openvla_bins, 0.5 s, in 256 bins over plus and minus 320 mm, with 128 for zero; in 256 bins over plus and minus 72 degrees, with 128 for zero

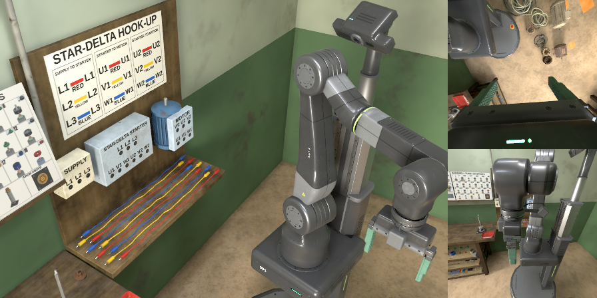R 377 247 972, 0 82 57, 73 39 -56, 110. Base. Camera 1903, 0 -82 -57

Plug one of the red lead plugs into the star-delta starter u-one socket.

110 131 129 127 126 129 255 128 128 128
